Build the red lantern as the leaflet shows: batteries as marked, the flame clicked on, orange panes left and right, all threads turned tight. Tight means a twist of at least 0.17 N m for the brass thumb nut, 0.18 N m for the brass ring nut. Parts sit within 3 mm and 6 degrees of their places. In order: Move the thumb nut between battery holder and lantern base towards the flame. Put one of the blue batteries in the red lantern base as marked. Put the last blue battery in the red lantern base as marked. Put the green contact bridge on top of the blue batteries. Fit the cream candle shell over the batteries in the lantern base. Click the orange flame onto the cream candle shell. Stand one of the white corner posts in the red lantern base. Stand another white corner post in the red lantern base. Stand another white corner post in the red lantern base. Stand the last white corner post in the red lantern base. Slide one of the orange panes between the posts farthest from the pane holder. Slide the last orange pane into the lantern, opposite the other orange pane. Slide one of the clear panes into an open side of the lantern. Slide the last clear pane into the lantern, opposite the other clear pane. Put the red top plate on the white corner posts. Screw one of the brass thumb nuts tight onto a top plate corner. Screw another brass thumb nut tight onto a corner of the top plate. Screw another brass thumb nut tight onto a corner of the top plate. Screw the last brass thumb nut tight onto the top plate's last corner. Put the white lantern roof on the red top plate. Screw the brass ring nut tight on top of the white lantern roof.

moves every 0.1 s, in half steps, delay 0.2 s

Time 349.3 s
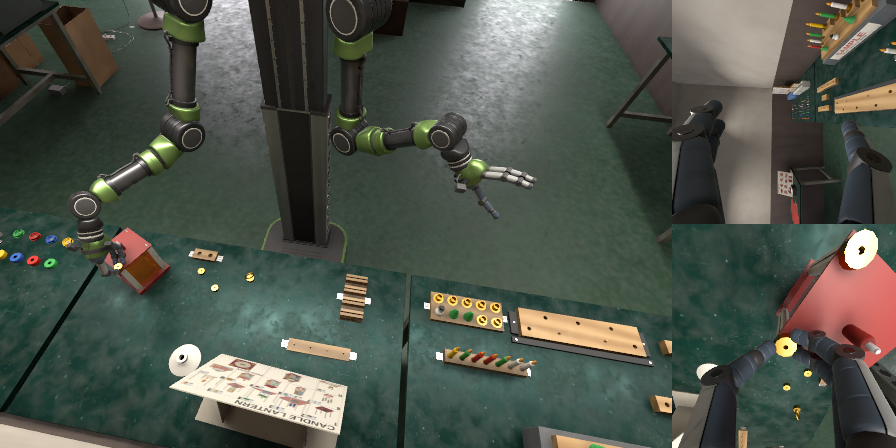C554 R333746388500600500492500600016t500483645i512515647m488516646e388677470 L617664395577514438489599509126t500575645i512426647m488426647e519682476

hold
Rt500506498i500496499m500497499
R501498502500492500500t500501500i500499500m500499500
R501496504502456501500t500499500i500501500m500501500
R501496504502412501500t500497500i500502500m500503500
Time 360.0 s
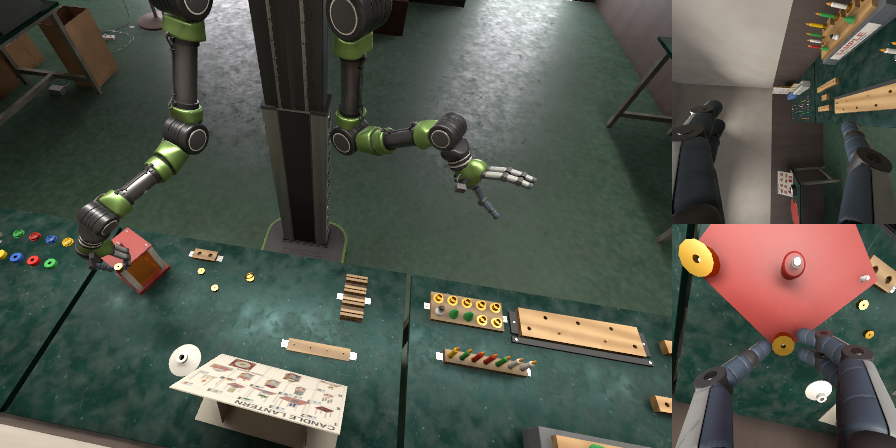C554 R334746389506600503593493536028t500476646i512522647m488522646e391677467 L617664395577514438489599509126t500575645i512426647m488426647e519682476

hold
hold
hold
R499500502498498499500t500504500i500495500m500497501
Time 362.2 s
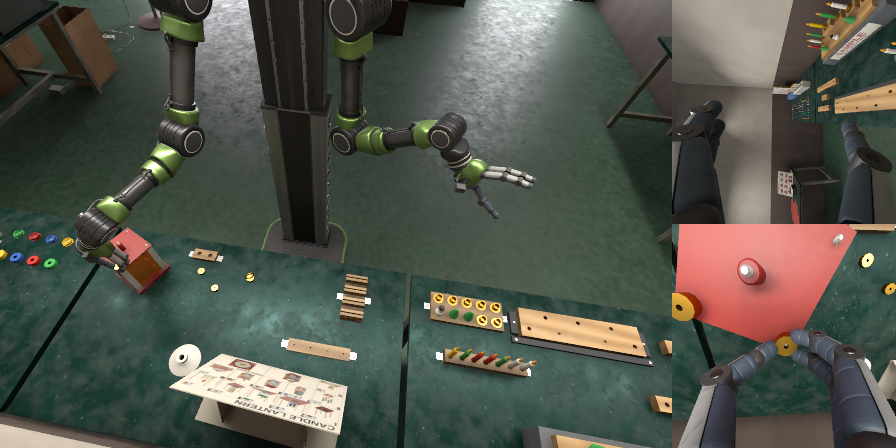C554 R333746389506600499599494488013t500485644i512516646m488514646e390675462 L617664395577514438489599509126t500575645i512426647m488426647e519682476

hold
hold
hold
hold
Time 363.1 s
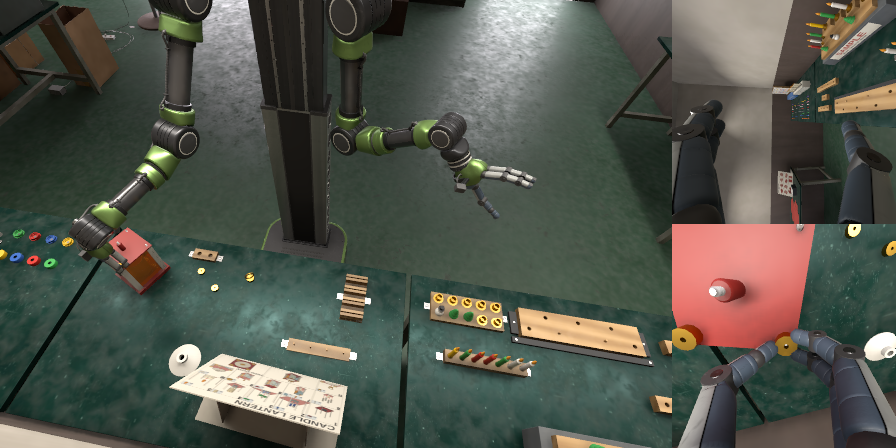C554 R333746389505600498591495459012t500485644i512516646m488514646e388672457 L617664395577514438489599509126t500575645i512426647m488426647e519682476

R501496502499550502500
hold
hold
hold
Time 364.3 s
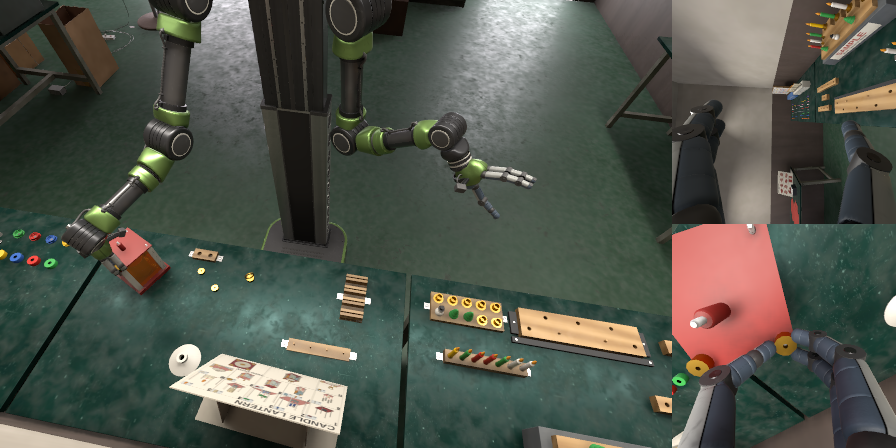C554 R333746389503600496572495431017t500482645i512517647m488515646e385669452 L617664395577514438489599509126t500575645i512426647m488426647e519682476

R501484502t500494500
R505470504500498500500t500496500
R524454503500484500500
R547450503500466500500t500500501i500500499
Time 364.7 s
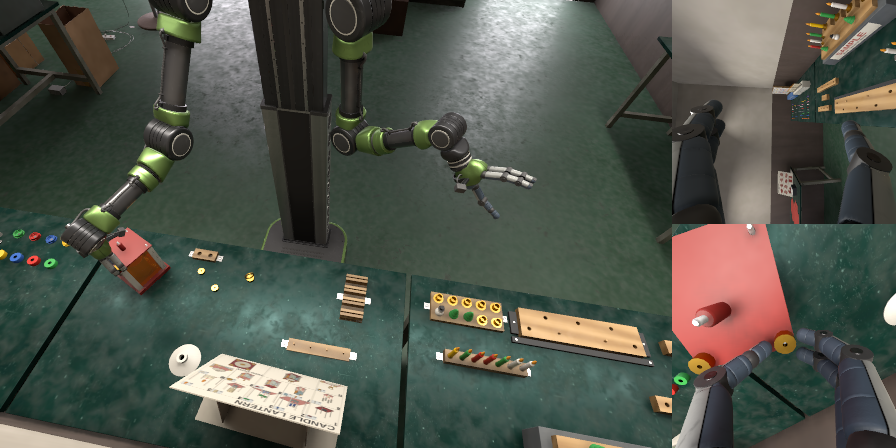C554 R333745389503600496572495431028t500477645i512523647m488521646e385669452 L617664395577514438489599509126t500575645i512426647m488426647e519682476

R587468502499434502500
R618494502499404504500
R641518503498382506500
R651534503498372506500
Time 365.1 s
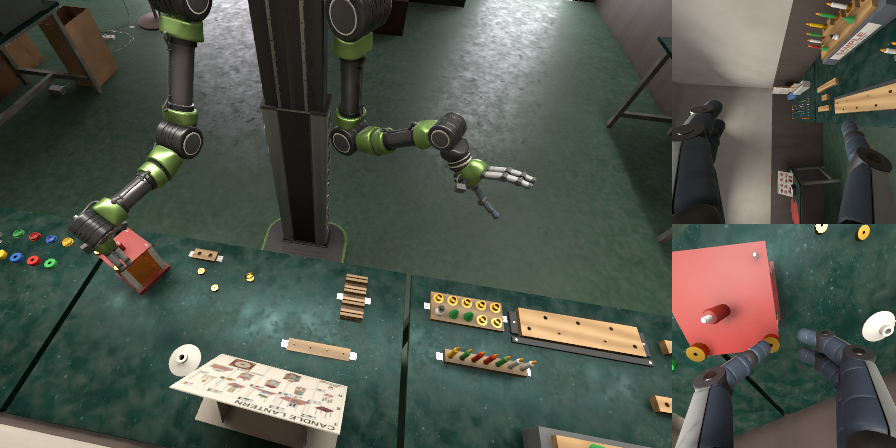C554 R341739389504600497585495448029t500476646i512523646m488522646e390673457 L617664395577514438489599509126t500575645i512426647m488426647e519682476

R651544502498368506500i500500501
R649552501498368506500
R647564502499368504500
R645576502499368504500
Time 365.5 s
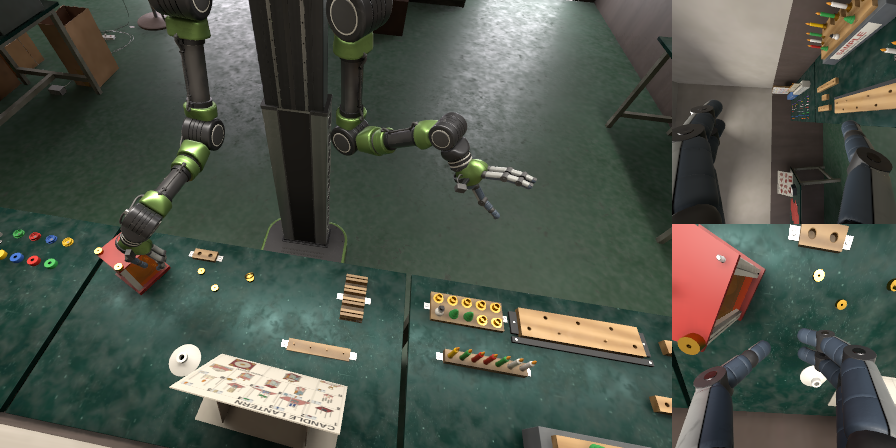C554 R365744389502600499599498514029t500476646i512523646m488523646e402680473 L617664395577514438489599509126t500575645i512426647m488426647e519682476

R637592502499374502500
R627608501498386501500
R602622500498412499500
R577628501498440499500
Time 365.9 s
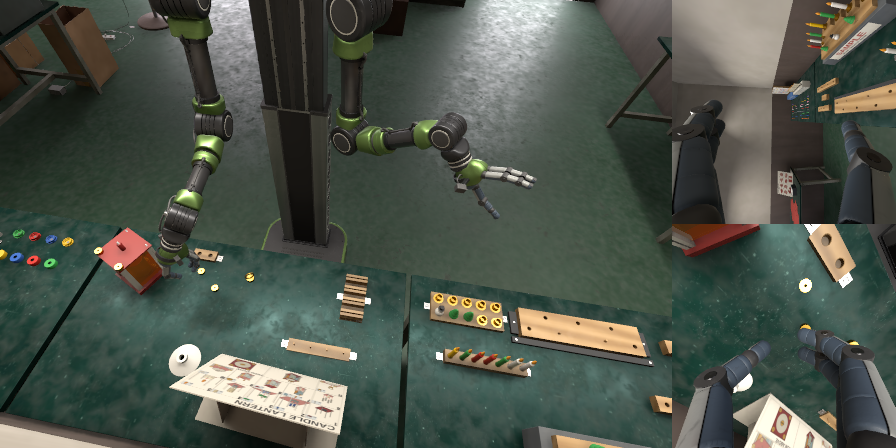C554 R387756389500600501566500575029t500476646i512523647m488523646e407682485 L617664395577514438489599509126t500575645i512426647m488426647e519682476

R548616501499466498500
R528594504499482498500
R513560504
hold
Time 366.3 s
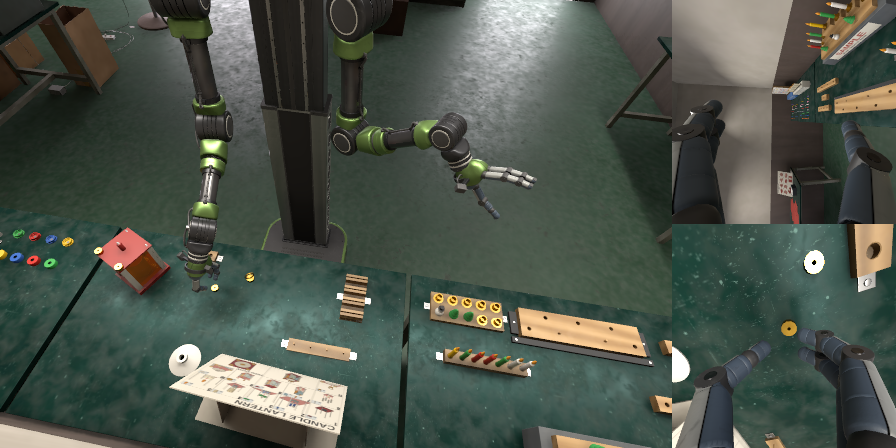C554 R399775389499600501537500593029t500476646i512523647m488523646e408682483 L617664395577514438489599509126t500575645i512426647m488426647e519682476

hold
hold
L499498504
hold
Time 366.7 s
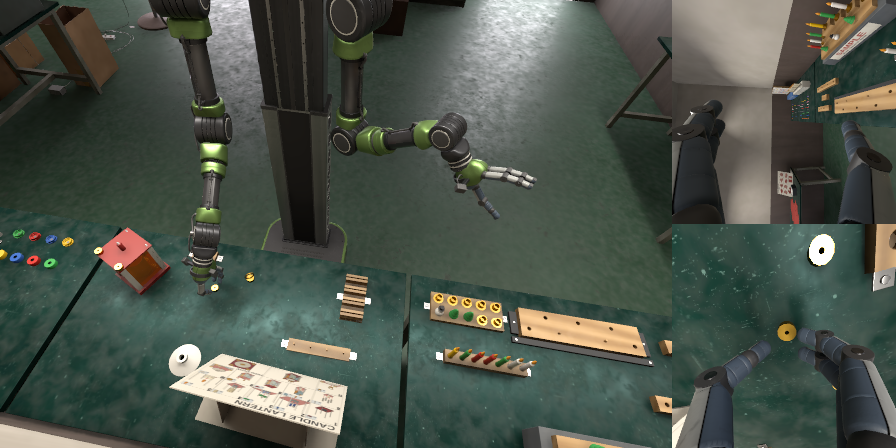C554 R400781389500600500535500594029t500476646i512523647m488523646e408681480 L617664395577514438489599509126t500575645i512426647m488426647e519682476

hold
hold
hold
R496500501
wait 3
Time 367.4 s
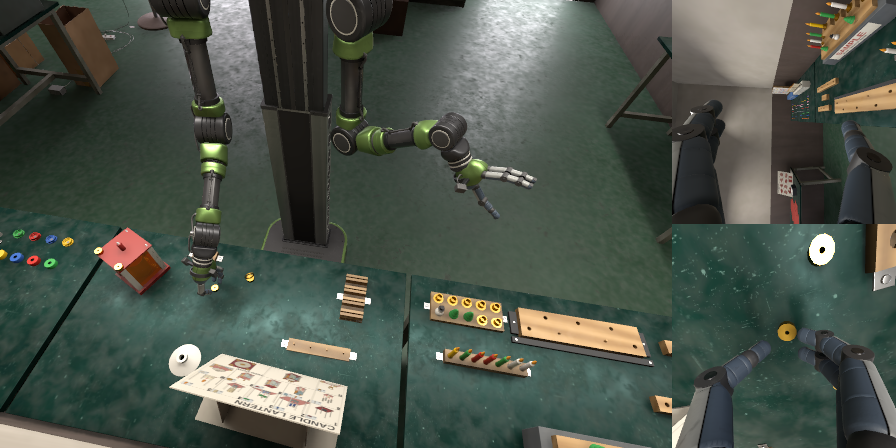C554 R400781389500600500535500594029t500476646i512523647m488523646e408681480 L617664395577514438489599509126t500575645i512426647m488426647e519682476

hold
R496510505
R493520509
R493530509
R496530507
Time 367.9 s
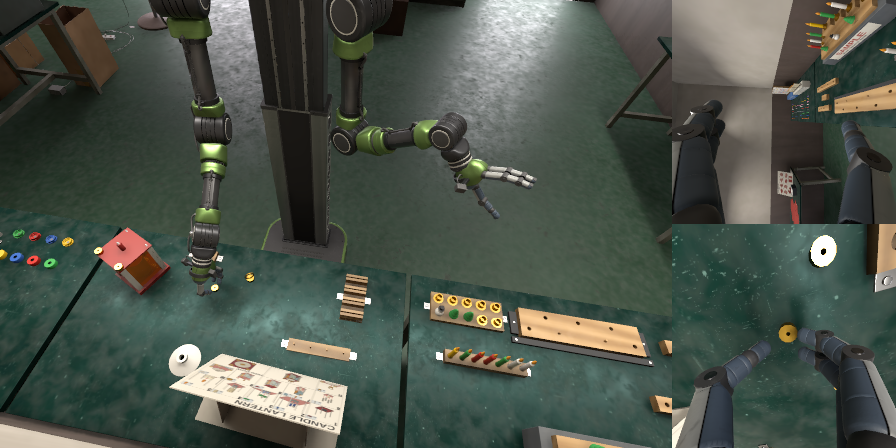C554 R400781389500600500535500594029t500476646i512523647m488523646e408681480 L617664395577514438489599509126t500575645i512426647m488426647e519682476

R496530505
R499524502
R499516502
hold
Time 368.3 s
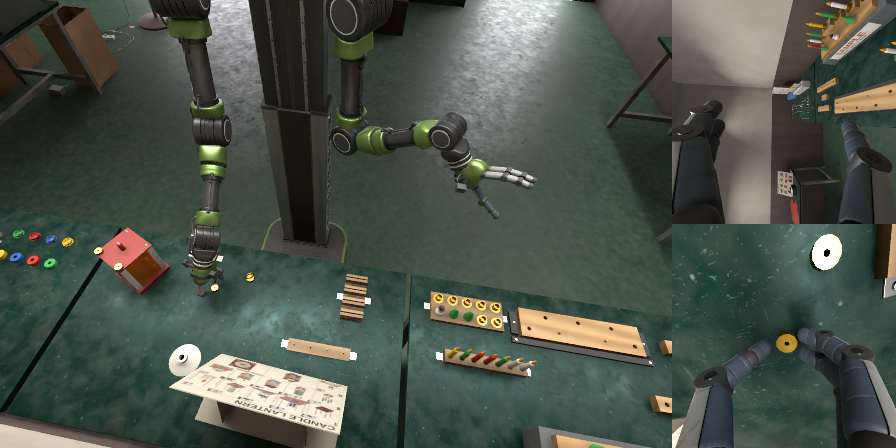C554 R399786390500600500535500594029t500476646i512523647m488523646e408681477 L617664395577514438489599509126t500575645i512426647m488426647e519682476

hold
Rt500499500
hold
hold
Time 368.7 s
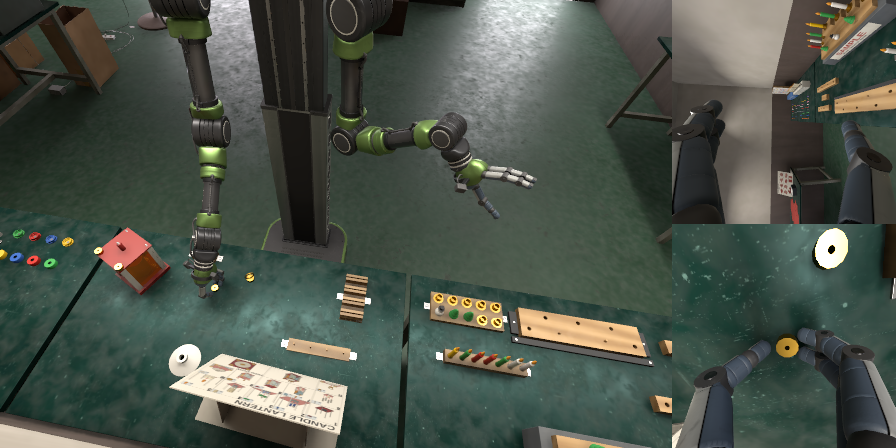C554 R399788390500600500535500594029t500476646i512523647m488523646e408681476 L617664395577514438489599509126t500575645i512426647m488426647e519682476

Rt500505500i500494500m500496500
hold
Rm500496500
Rt500505500i500494500m500496500
Rt500505500i500494500m500495500
Rt500505500i500494500
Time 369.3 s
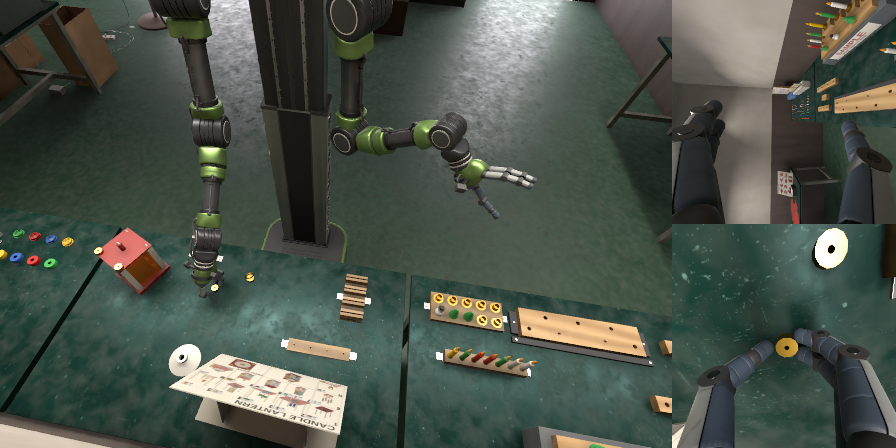C554 R399788390500600500535500594022t500480646i512519647m488520646e408681475 L617664395577514438489599509126t500575645i512426647m488426647e519682476

Rt500502499i500498499m500499500
Rt500505498i500496498m500497499
Rt500508496i500494497m500495498
Rt500510496i500493497m500494497
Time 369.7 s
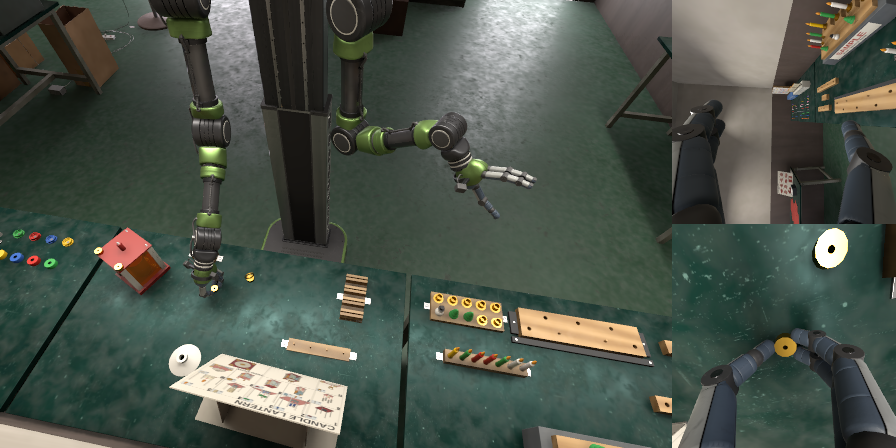C554 R399788390500600500535500594018t500482646i512516647m488517647e408681476 L617664395577514438489599509126t500575645i512426647m488426647e519682476

Rm500494498
Ri500493498
R498490501
R499472502
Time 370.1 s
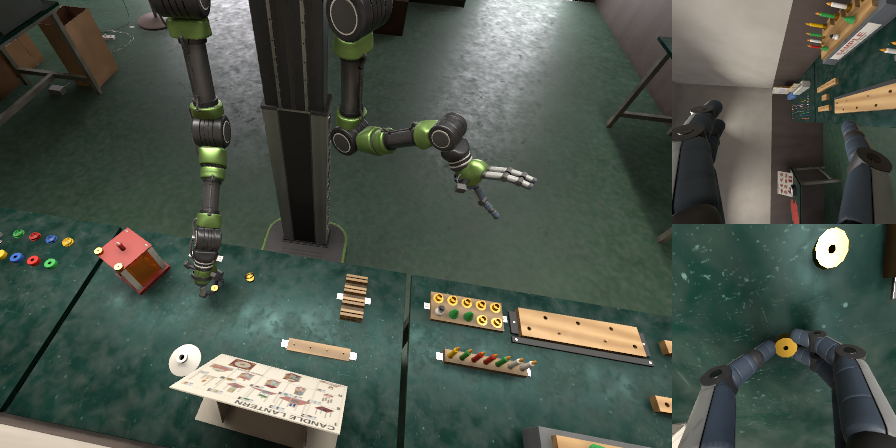C554 R399788390500600500535500594016t500483645i512516646m488517646e408681475 L617664395577514438489599509126t500575645i512426647m488426647e519682476

R499464502
R499470502
R499482502
hold
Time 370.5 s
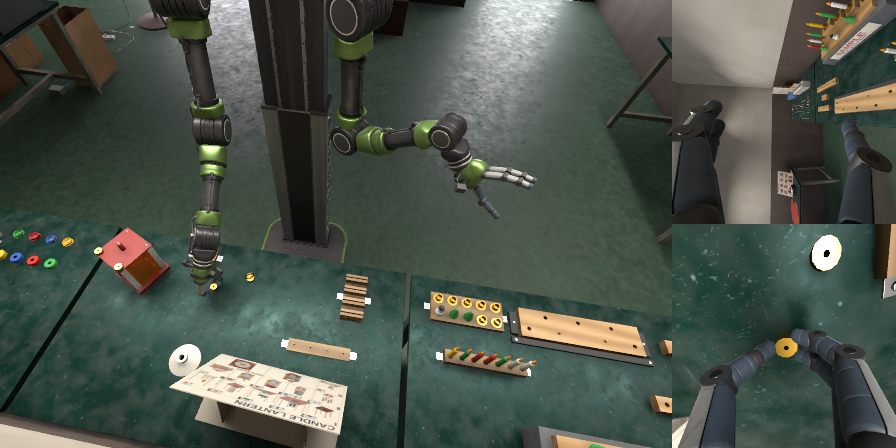C554 R399784390500600500535500594016t500483645i512516647m488517646e408681478 L617664395577514438489599509126t500575645i512426647m488426647e519682476

hold
hold
B499500500
B491500500
B476501501
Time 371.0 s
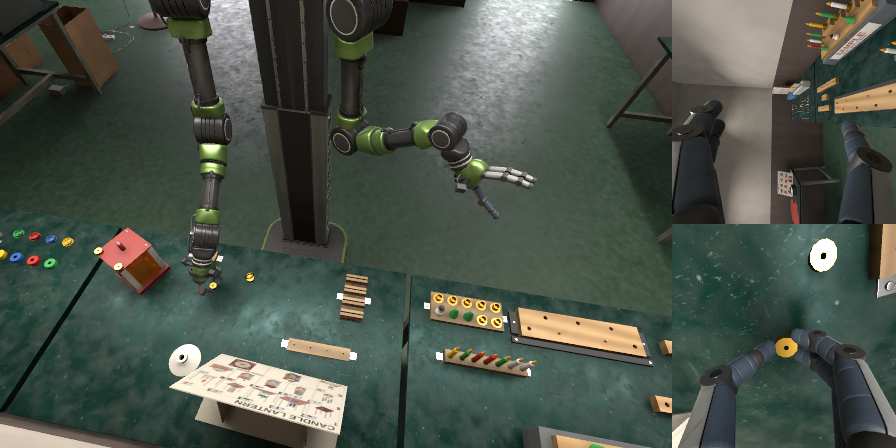C554 R399783390500600500535500594016t500483645i512516647m488517646e408681479 L617664395577514438489599509126t500575645i512426647m488426647e519682476

B460501503
B451501503
B450501503
B457501503
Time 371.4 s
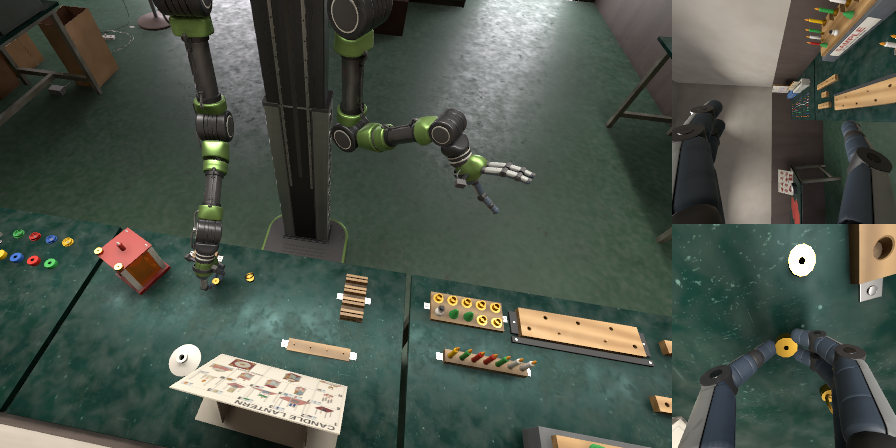C554 R401784397500600501535499594016t500483645i512516647m488517646e410681489 L619664402577514438489599510126t500575645i512426647m488426647e520682485

B470500502
Rt500507498i500492497m500493497 B487500501
hold
hold
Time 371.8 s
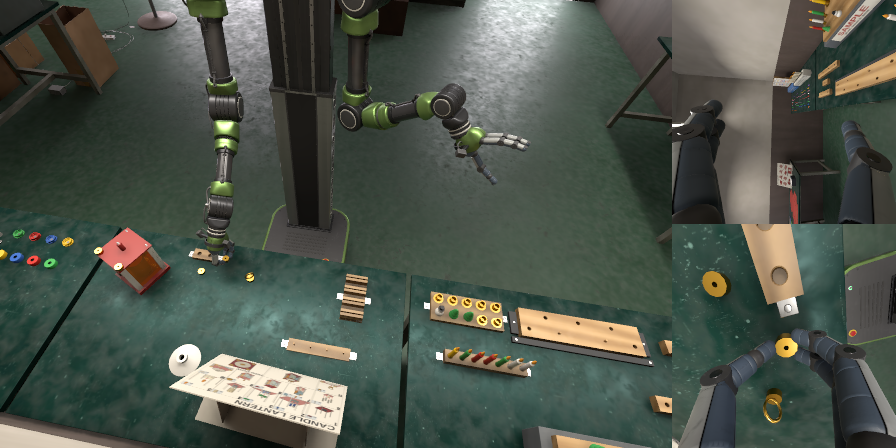C554 R405782417500600499534501594016t500483645i512516647m488517646e413681506 L623663426578514439489599508126t500575645i512426647m488426647e524682504

hold
hold
hold
hold
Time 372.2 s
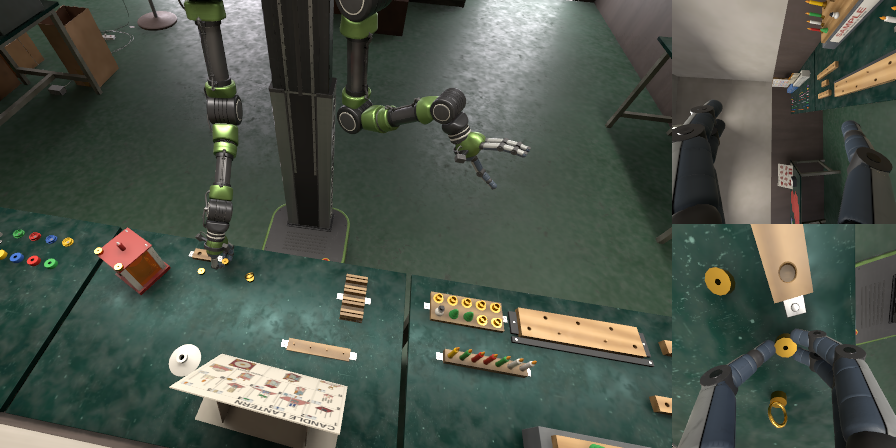C554 R405783415500600501534500594016t500483645i512516646m488516646e413681506 L623664422578514439489599510126t500575645i512426647m488426647e524682504

hold
hold
hold
hold
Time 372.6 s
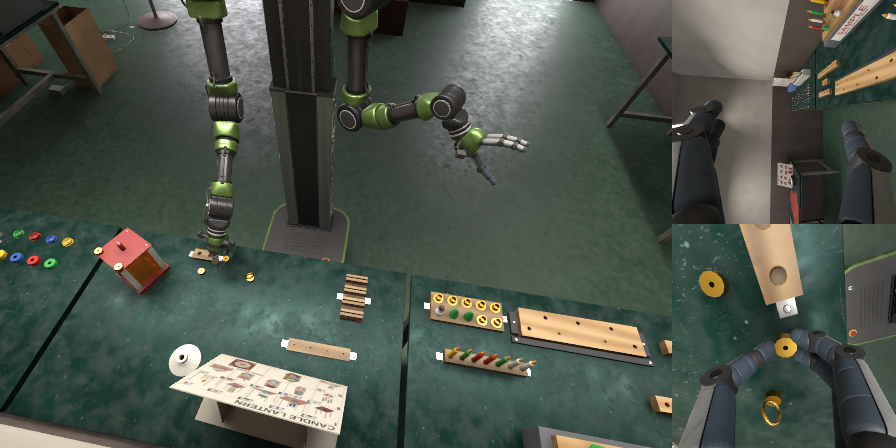C554 R405783417500600500534500594016t500483645i512515646m488516646e413681506 L623664426578514439489599509126t500575645i512426647m488426647e524682504

hold
hold
hold
R490460506500502500500
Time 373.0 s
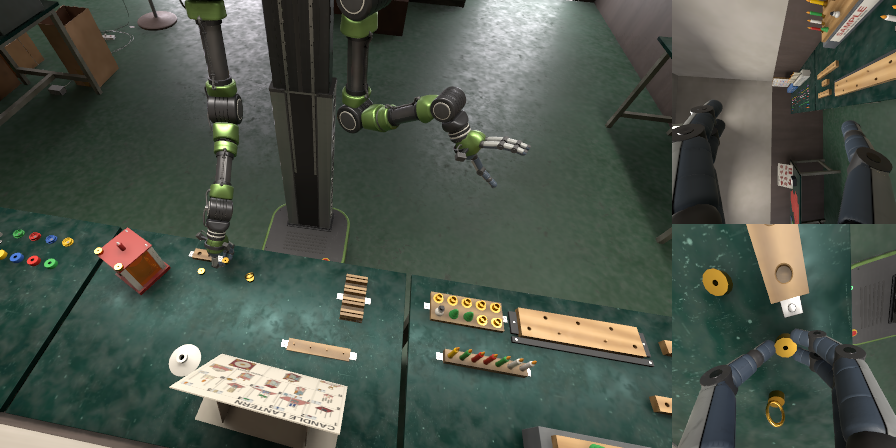C554 R405783416500600500534500594016t500483645i512515646m488516646e413681506 L623664424578514439489599509126t500575645i512426647m488426647e524682504

R477422508500506500500
R449388519500514500500
R422374532500524500500
R392378544500532500500
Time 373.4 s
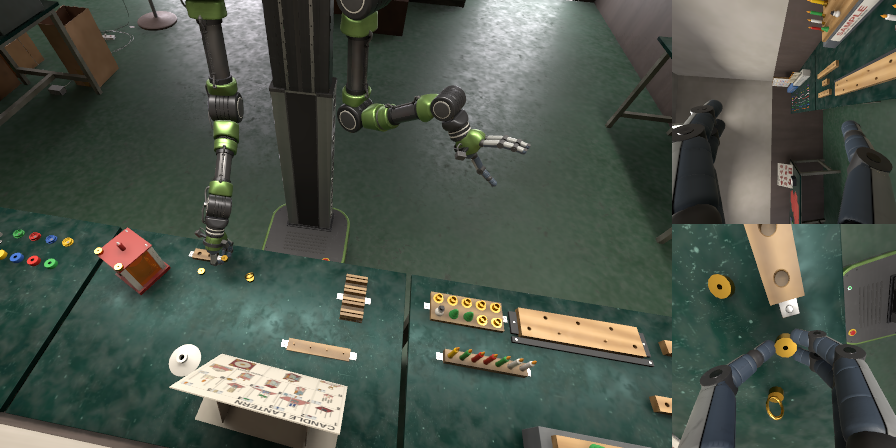C554 R404778417500600500535500594016t500483645i512515646m488516646e413682509 L623664425578514439489599509126t500575645i512426647m488426647e524682504

R368390548500540500500
R352408545500544500500
R339422539500546500500
R333432531502546501500
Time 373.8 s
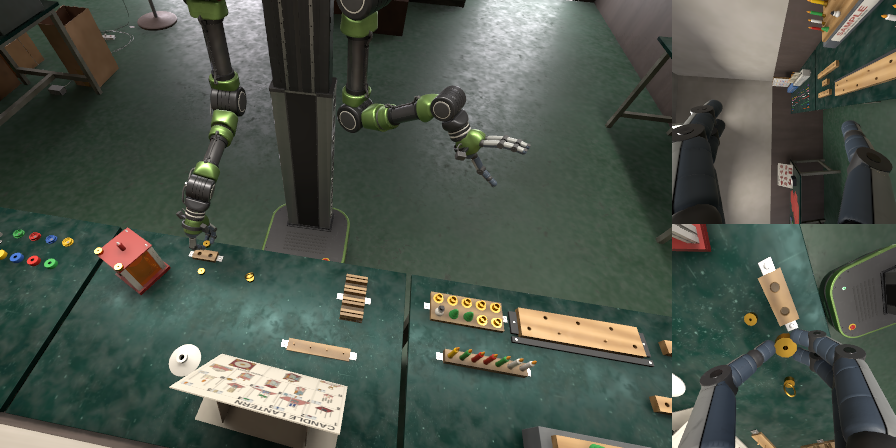C554 R389760422500600500549500587016t500483645i512515646m488516646e413682520 L623664425578514439489599509126t500575645i512426647m488426647e524682504

R329436524502546501500
R325438515501544502500 L499498502
R325440508501540502500
R330446499501536502500
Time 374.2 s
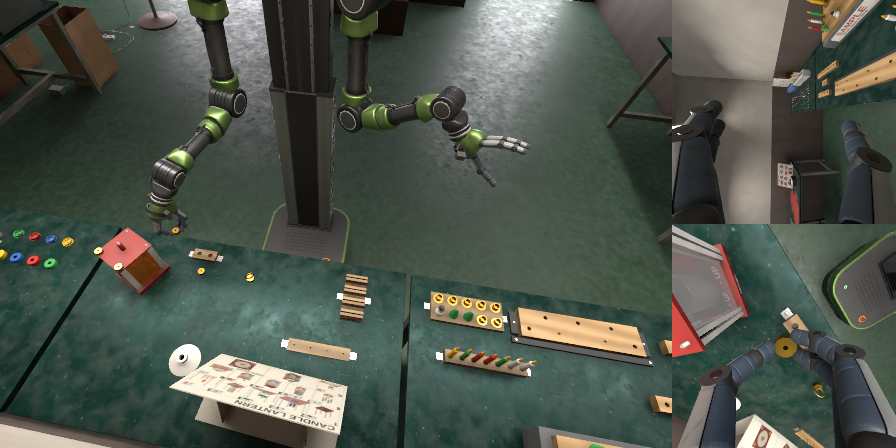C554 R364748427501600500569500573016t500483645i512515646m488516646e412682518 L623664424578514439489599509126t500575645i512426647m488426647e524682504

R340456492501530502500
R372482490501522502500
R409506493499514502500
R449516498
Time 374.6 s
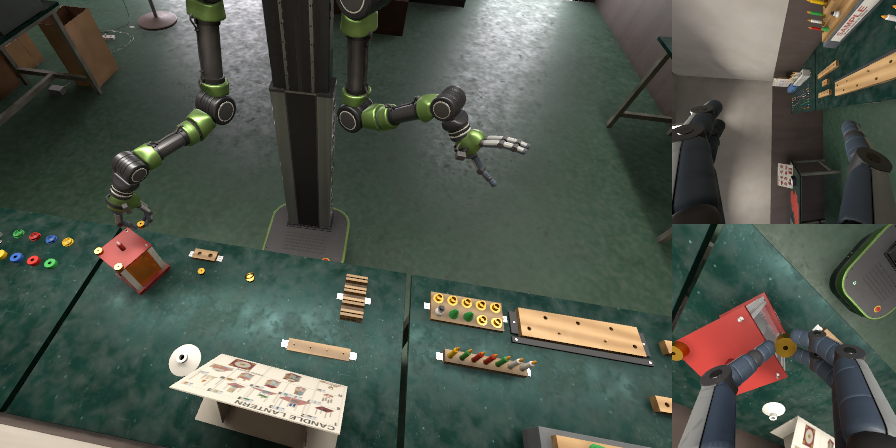C554 R341741427501600500581500559016t500483645i512515646m488516646e403681507 L623664424578514439489599509126t500575645i512426647m488426647e524682504

R475510499499504502500
hold
hold
hold
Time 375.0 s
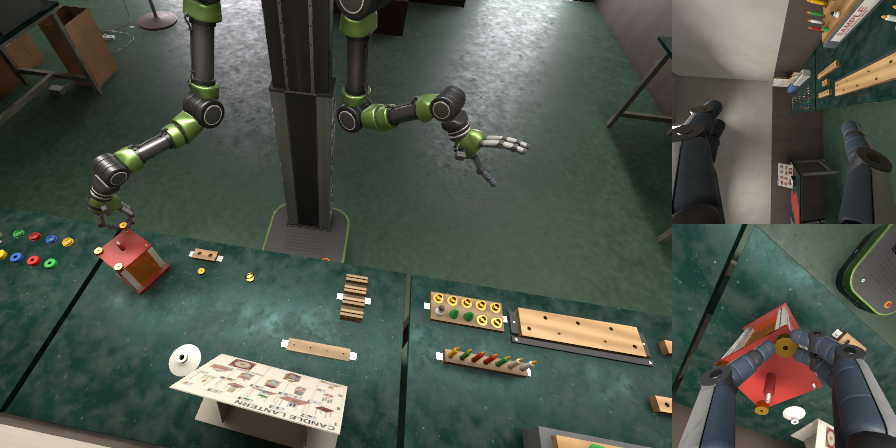C554 R327741425500600500585500552016t500483645i512515646m488516646e397679501 L623664424578514439489599509126t500575645i512426647m488426647e524682504

hold
hold
hold
hold
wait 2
